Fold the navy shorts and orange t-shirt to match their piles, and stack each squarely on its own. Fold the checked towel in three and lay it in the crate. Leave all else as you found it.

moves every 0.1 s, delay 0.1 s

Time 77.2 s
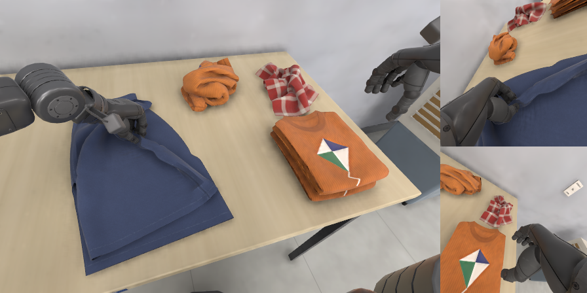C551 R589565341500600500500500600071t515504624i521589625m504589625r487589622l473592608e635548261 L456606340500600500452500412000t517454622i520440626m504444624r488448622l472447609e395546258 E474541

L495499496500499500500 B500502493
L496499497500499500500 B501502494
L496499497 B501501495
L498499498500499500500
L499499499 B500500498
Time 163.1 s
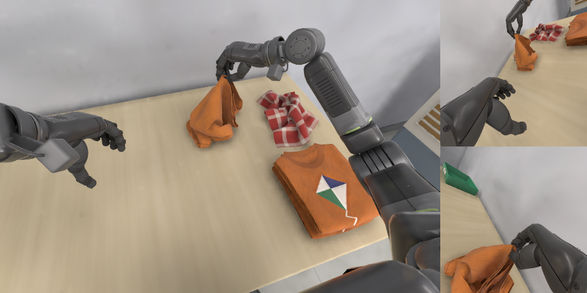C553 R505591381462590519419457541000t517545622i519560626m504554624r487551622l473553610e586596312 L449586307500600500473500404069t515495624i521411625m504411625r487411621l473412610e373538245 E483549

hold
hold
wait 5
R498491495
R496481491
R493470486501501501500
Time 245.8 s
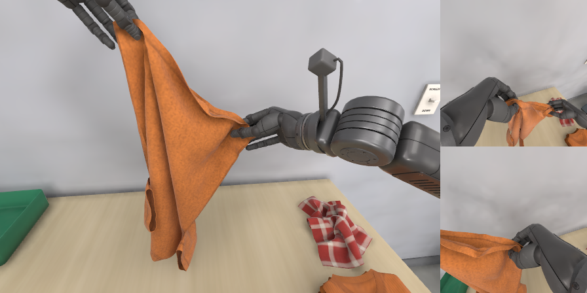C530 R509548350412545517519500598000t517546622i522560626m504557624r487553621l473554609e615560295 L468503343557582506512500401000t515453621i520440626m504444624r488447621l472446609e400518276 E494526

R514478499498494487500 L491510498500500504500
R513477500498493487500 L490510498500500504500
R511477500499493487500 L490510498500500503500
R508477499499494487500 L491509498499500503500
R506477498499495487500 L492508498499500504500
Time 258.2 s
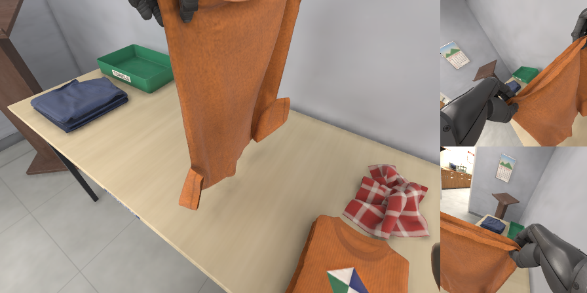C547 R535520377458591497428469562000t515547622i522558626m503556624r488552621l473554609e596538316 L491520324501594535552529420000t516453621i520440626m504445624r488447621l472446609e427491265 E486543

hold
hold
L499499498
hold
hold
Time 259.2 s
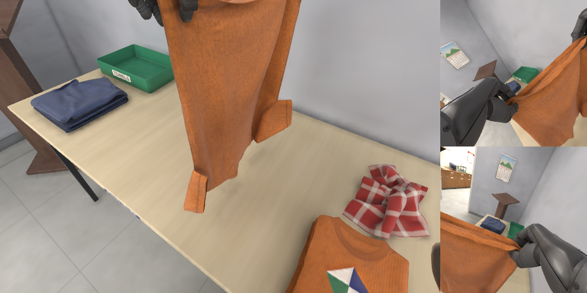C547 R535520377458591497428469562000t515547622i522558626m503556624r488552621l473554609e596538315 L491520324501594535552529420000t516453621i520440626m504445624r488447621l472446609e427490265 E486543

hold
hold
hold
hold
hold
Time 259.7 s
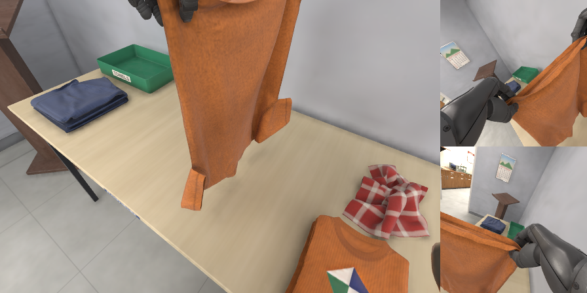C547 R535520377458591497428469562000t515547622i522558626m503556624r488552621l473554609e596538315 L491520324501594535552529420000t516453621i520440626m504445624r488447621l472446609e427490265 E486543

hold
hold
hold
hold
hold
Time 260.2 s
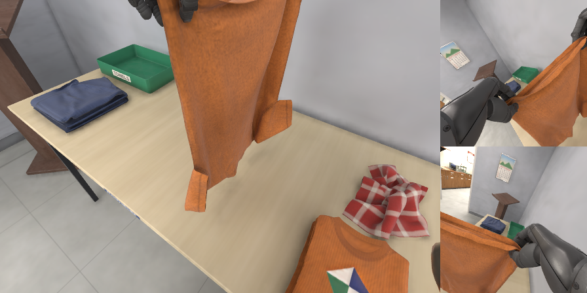C547 R535520377458591497428469562000t515547622i522558626m503556624r488552621l473554609e596538315 L491520324501594535552529420000t516453621i520440626m504445624r488447621l472446609e427490265 E486543

hold
hold
hold
hold
hold
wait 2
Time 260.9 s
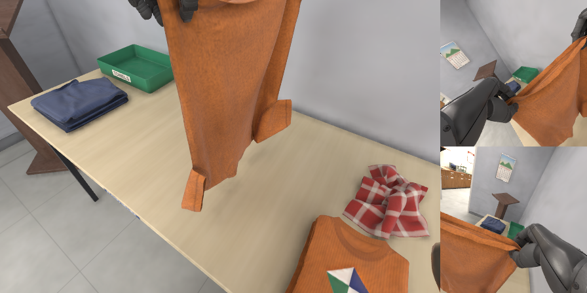C547 R535520377458591497428469562000t515547622i522558626m503556624r488552621l473554609e596538315 L491520324501594535552529420000t516453621i520440626m504445624r488447621l472446609e427490265 E486543

hold
hold
hold
hold
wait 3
R497503502 L498504501
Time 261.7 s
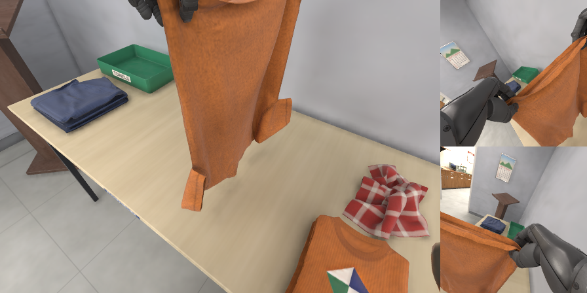C547 R535520377458591497428469562000t515547622i522558626m503556624r488552621l473554609e596538315 L491520324501594535552529420000t516453621i520440626m504445624r488447621l472446609e427490265 E486543

R495508506 L497510504500499501500
R491515511500500499500e496504504 L495517508
R489519514e496506503 L494522511499499502500
R487521514501499499500 L493524512499499502500
R487522514 L492524512498499502500
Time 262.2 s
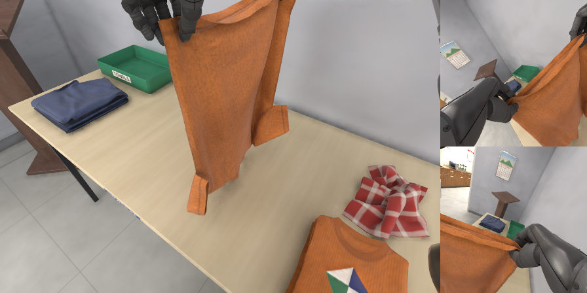C547 R531527382459591496427469562000t515548622i522558626m503556624r488552621l473554609e594540317 L489528328499594534552530420000t516453621i520440626m504445624r488447621l472446609e426493268 E486543

R486520512 L490521510499499501500
R485520511 L488521509499499500500
R483520510501500499500 L486521508e491508505
R483520511500500499500 L485521508
R483520511 L485520508500500499500
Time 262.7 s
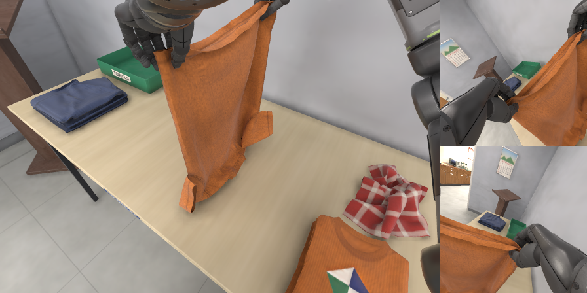C547 R524539389460592497426470561000t515547622i522558626m503556624r488552621l473554609e590545320 L483540334497595532553529420000t516453621i520440626m504445624r488447621l472446609e423498272 E486543

R483520511500500499500 L484520509499500499500
R482520511500500499500 L484520510499500499500
R482519510499500499500 L483519510
R482519510 L483519510
R483519511500501499500 L482518510500500499500
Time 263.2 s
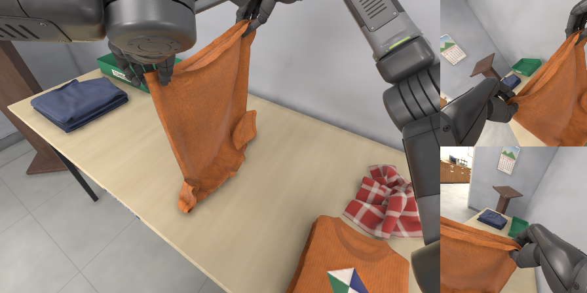C547 R515550395461592495426472561000t515547622i522558626m503556624r488552621l473554609e583549323 L475551339498595531553527420000t516453621i520440626m504445624r488447621l472446609e416504274 E486543

R482520511 L482518511499500499500
R482518511500500499500 L481517512499500499500e488510501
R483517510 L482515511
R486514508500500499500 L484513509500500499500
R489510506500500499500 L489510506
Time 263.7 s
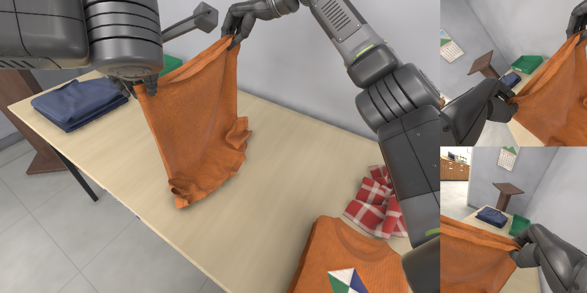C547 R506561402462593495426473561000t515548622i522558626m503556624r488552621l473554609e574552326 L466561346500595530554525419000t516453621i520440626m504445624r488447621l472446609e410510275 E486543

R492506504 L492506504
R496502501 L496502501
L498500499
hold
hold
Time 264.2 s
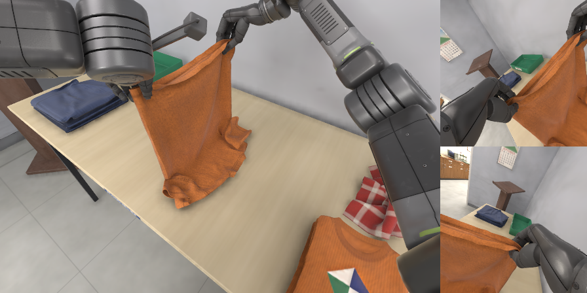C547 R504564403463593495425474561000t515548622i522558626m503556624r488552621l473554609e570552327 L464564347500595530554525419000t516453621i520440626m504445624r488447621l472446609e407513275 E486543

hold
hold
hold
hold
hold
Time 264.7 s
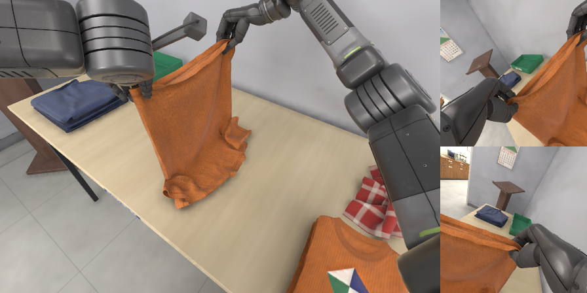C547 R504564404463593495425474561000t515548622i522558626m503556624r488552621l473554609e570552327 L464564347500595530554525419000t516453621i520440626m504445624r488447621l472446609e407513275 E486543

hold
hold
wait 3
R501498497 L501499498 B501501500
R503499496 L502499497 B502501501
R504499496 L503499496 B504502502
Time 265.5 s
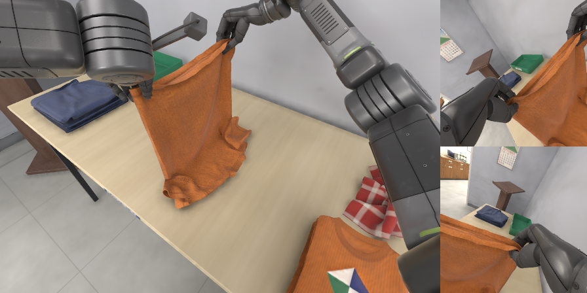C547 R504563403463593495425474561000t515547622i522558626m503556624r488552621l473554609e570552327 L464564347500595530554525419000t516453621i520440626m504445624r488447621l472446609e407513276 E486543

R505499496500501500500e509499498 L504499496 B505502502
R506499495 L506499496 B505503502
R508498493 L507499495 B506504503
R509498491 L508498493500501500500 B507504504
R509498491500501500500 L508498492 B508504504
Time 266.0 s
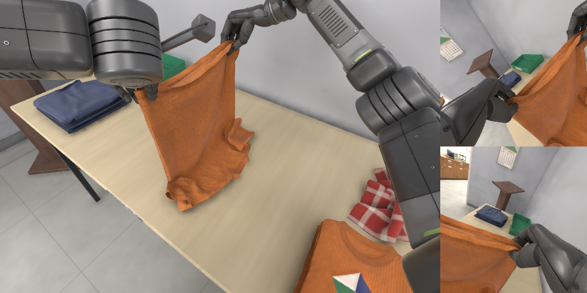C547 R507564401463593495426474562000t515548622i522558626m503556624r488552621l473554609e576553325 L467564346500595530554525419000t516453621i520440626m504445624r488447621l472446609e409512276 E486543

R511500492 L509499492500501500500 B508505504
R513499491 L511499492 B509506504
R513498490500501500500 L510499492500501499500 B510506504
R513498489 L511499491 B511506505
R515499488499501500500 L513499490500501500500 B512506506
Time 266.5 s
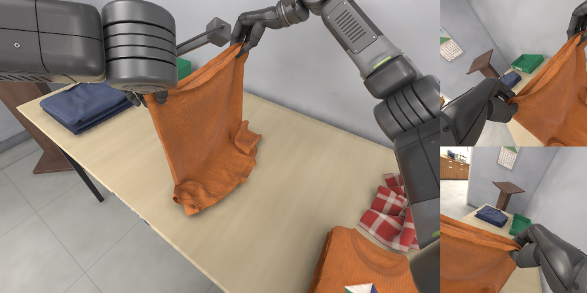C547 R514563397463593496427474563000t515547622i522558626m503556624r488552621l473554609e584555323 L472563343501595530552525418000t516453621i520440626m504445624r488447621l472446609e412512278 E486543

R516499488499501500500 L514499490500501500500e511493501 B513507506
R517498487500501500500 L514499489500502500500e511494501 B513507506
R516498487500501500500 L514499489 B513507506
R517498486500501500500 L514499488500501500500 B513508506
R519499485500501500500 L516498487500501500500 B514508507
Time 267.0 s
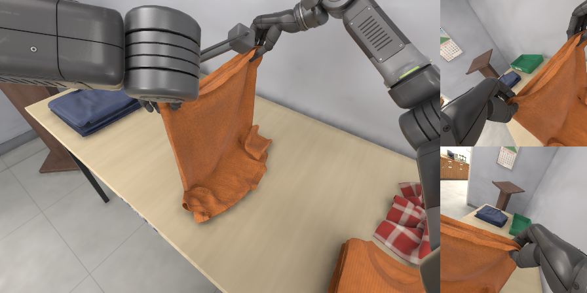C547 R522563392463593496429474565000t515548622i522558626m503556624r488552621l473554609e594557318 L480564338502595530550525417000t516453621i520440626m504445624r488447621l472446609e417509279 E486543

R519499485500501499500 L516499487500502500500 B515508507
R518499485500502500500 L516499487 B515508507
R519499486 L516499488500501500500 B515509507
R519498484500501500500 L517498486500501500500 B516509507
R518498484500501499500 L516499486500502500500 B516509507
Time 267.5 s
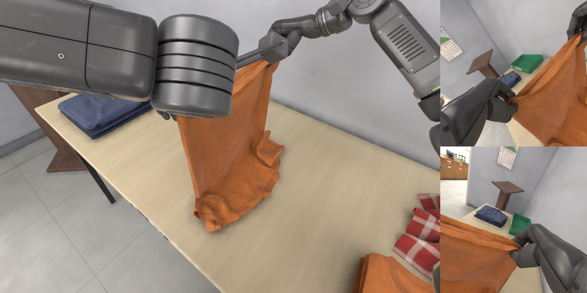C547 R533564385462593497431474567000t515547622i522558626m503556624r488552621l473554609e604559311 L489563332502595530548525416000t516453621i520440626m504445624r488447621l472446609e423508280 E486543

R519499484e519498483 L516499487 B515509507
R519499484500501500500 L516499487500501500500e516494500 B515509507
R519498483500502500500 L516498486500501500500 B515508507
R519498484 L516499486500502500500 B515508507
R518499485499501500500 L515499488 B515508507
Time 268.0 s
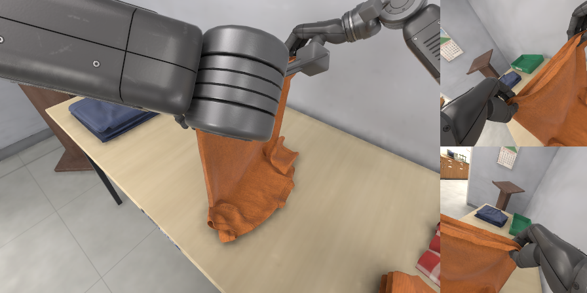C547 R543563377463593499432474569000t515547622i522558626m503556624r488552621l473554609e614558303 L498563325503596529546525415000t516453621i520440626m504445624r488447621l472446609e431505281 E486543

R517499485500501500500 L515499487500502499500 B515509507
R516498485500501500500 L514499487 B514508507
R516498485500501500500 L514499487500501500500 B514508507
R516498485500501500500 L514498487500501500500 B513508506
R516498486500501500500 L513499488500502500500 B513507506
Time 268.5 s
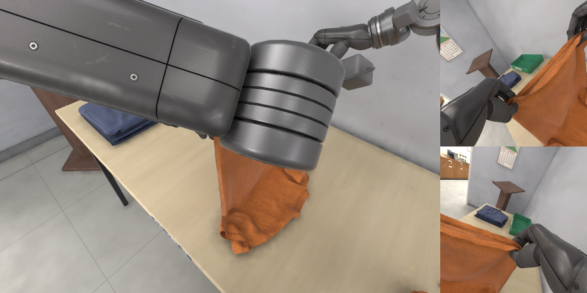C547 R553563370463593499434474570000t515547622i522558626m503556624r488552621l473554609e622558294 L506563319504596529544525414000t516453621i520440626m504445624r488447621l472446609e439505282 E486543

R514498486500501500500 L512499488 B512507506
R513499487500501500500 L511499489500501500500 B512506506
R512499488500501500500 L511499490 B511506505
R512498489500501500500 L510499490500501500500 B510506504
R511499490 L509499491 B509506504
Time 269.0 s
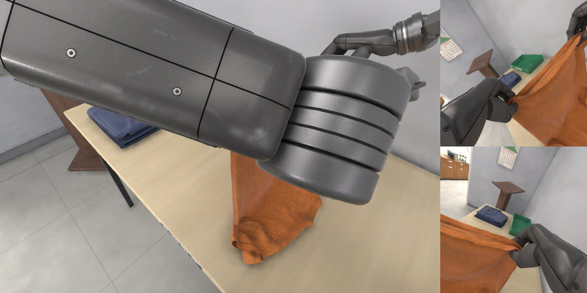C547 R561563364463593500435474571000t515547622i522558626m503556624r488552621l473554609e627556285 L513563314505596529542525413000t516453621i520440626m504445624r488447621l472446609e445504282 E486543

R509499490500501500500 L507499491 B508505504
R508498491 L507499492500501500500e510497497 B508504504
R507498492 L507499494e509497497 B507504503
R506499493 L505499495 B506503503
R505499494 L504499495 B505502502
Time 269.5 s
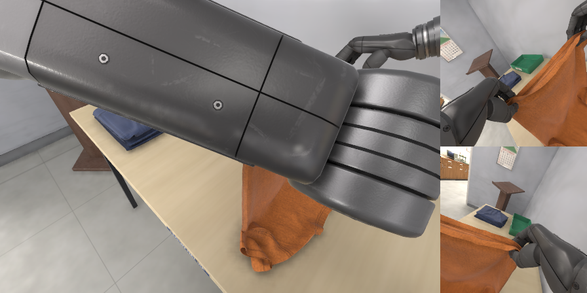C547 R566563359462593501436474572000t515547622i522558626m503556624r488552621l473554609e630555278 L518563310505596529541525412000t516453621i520440626m504445624r488447621l472446609e449503281 E486543

R504499495500501500500 L503499495 B504502502
R503499497 L502499496 B503502501
R501499497 L500499497
L499499498500501499500 B501501501
hold
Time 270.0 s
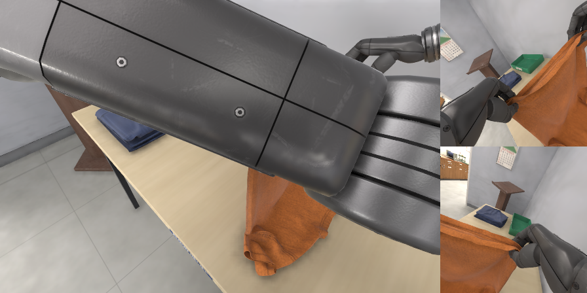C547 R568563357462593501437474573000t515547622i522558626m503556624r488552621l473554609e631554275 L519563309505596529541525412000t516453621i520440626m504445624r488447621l472446609e451503281 E486543

hold
hold
hold
hold
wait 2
R495504503 L495504503e500497497
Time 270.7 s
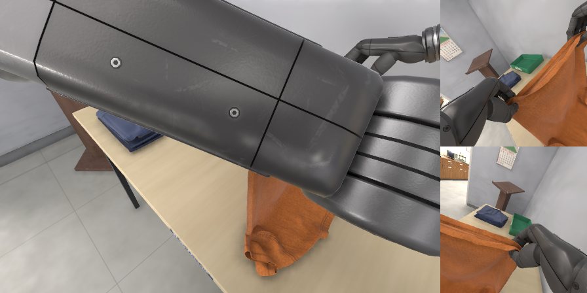C547 R568563357462593501437474573000t515547622i522558626m503556624r488552621l473554609e631554275 L520563309506596529540524412000t516453621i520440626m504445624r488447621l472446609e451503281 E486543

R491509507 L491509507e497498499
R487516512 L487516512e493504504
R485519516 L484520515e490511509
R482523517 L482523517e486522517
R482522518500500499500 L482522517e484530521
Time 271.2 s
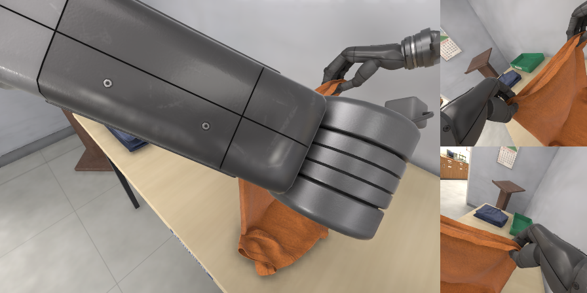C547 R564569362462593501437474573000t515547622i522558626m503556624r488552621l473554609e630556279 L515569313506596529540524412000t516453621i520440626m504445624r488447621l472446609e447504282 E486543

R483521517 L483522516e483531520
R482522516 L483522516e481535519
R483520516 L483522516e481537517
R483521516 L483522516500500500500e479539515
R483521516 L483521516e483529509
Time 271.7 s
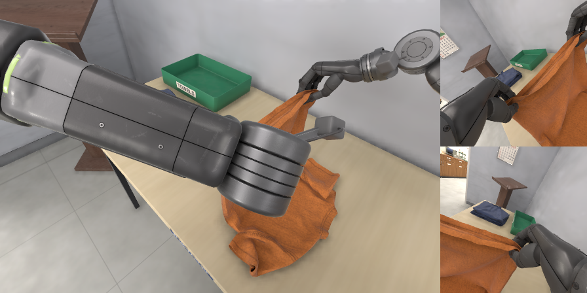C547 R555582371463593500436475573000t515547622i522558626m503556624r488552621l473554609e625561288 L506582322506596528540524412000t516453621i520440626m504445624r488447621l472446609e437521292 E486543

R482521516500500499500 L482522516
R482521516 L482521516500500499500
R482520516e491507510 L482521516e483520502
R483520516e486511515 L483521515e485521502
R483520516e484513516 L483521515500499500500
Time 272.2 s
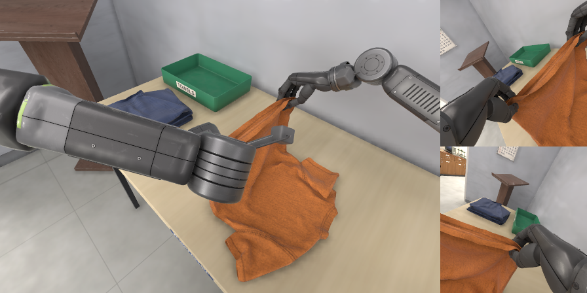C547 R545594380464593500436475573000t515547622i522558626m503556624r488552621l473554609e617567298 L497594332507596528540523411000t516453621i520440626m504445624r488447621l472446609e426536294 E486543

R482522516499500500500 L482521516
R483521516 L482522516
R482520516500500499500 L482520516500500499500
R482520516 L482520516
R482520517500501499500 L482520516
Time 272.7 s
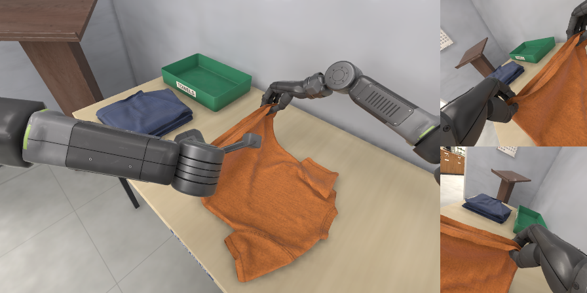C547 R536606389464593499436476573000t515548622i522558626m503556624r488552621l473554609e607573307 L488606341507596527541522412000t516453621i520440626m504445624r488447621l472446609e419543294 E486543

R482520517 L482521516499500500500e491511498
R482520516500500499500 L482521516e492509498
R483520516500500499500 L482520517500500499500e490511497
R482519517 L482520516e490513497
R482519517 L482520516500500499500e491512497
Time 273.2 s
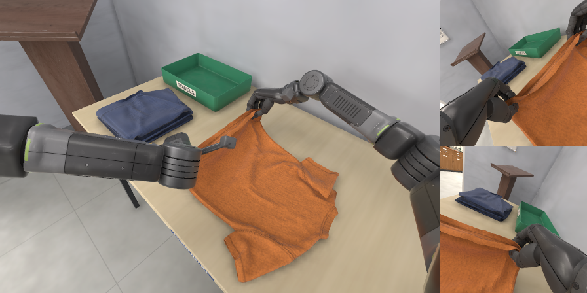C547 R528617398465594498436478573000t515548622i522558626m503556624r488552621l473554609e597577313 L480617349508596526541521411000t516453621i520440626m504445624r488447621l472446609e415548292 E486543

R482520516500500499500 L481521516e494512498
R483518516 L482519516
R484517515 L484517515500500500500
R486515512 L486515512
R489510509500500500500 L489511509500500499500
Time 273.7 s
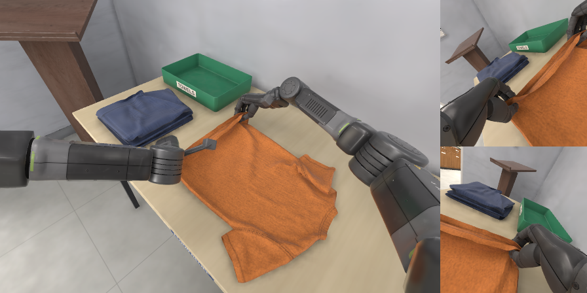C547 R519628407466594497436479573000t515548622i522558626m503556624r488552621l473554609e580581319 L471628358508596526541520411000t516453621i520440626m504445624r488447621l472446609e411554291 E486543

R492507506 L492507506
R496503502 L496503502
hold
hold
hold
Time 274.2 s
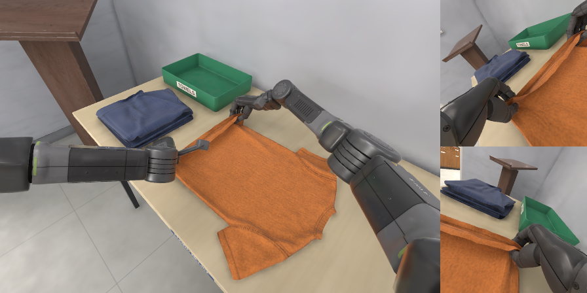C547 R516632410466594497436479573000t515548622i522558626m503556624r488552621l473554609e572582321 L467632361509596525541520411000t516453621i520440626m504445624r488447621l472446609e410557290 E486543

hold
hold
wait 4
R498500501 L498500501
R496502503 L496502503500500501500
R493504505501500500500 L493505504501500501500
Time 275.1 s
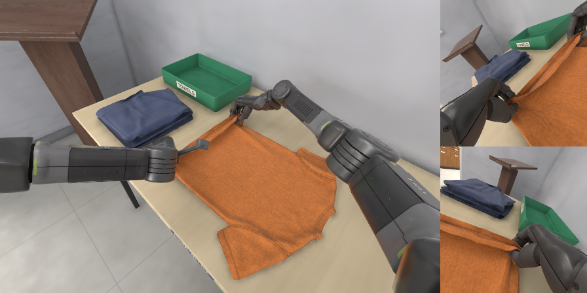C547 R516632411466594497436479574000t515548622i522558626m503556624r488552621l473554609e571582322 L467632361509596526541520411000t516453621i520440626m504445624r488447621l472446609e410557290 E486543

R493505506501500501500 L492506505501500501500
R493505505501500501500 L492506505501500501500
R494504504502500501500 L493505505501500501500
R495503503 L495504503501500501500
R496502501 L496502502
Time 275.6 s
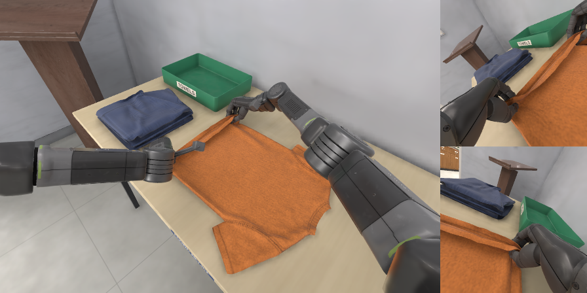C547 R513635414464593499436476573000t515548622i522558626m503556624r488552621l473554609e560580324 L464635364507596527541522411000t516453621i520440626m504445624r488447621l472446609e410560290 E486543

L498501500501500500500e502499501
hold
L500498499
hold
hold
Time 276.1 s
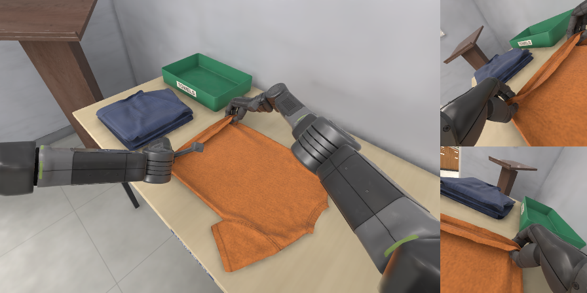C547 R512636414464593499436476573000t515548622i522558626m503556624r488552621l473554609e553577325 L463636365507596528541523411000t516453621i520440626m504445624r488447621l472446609e411560290 E486543

hold
hold
L499499500
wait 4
L500498499
R500497498e510507499
Re519513498
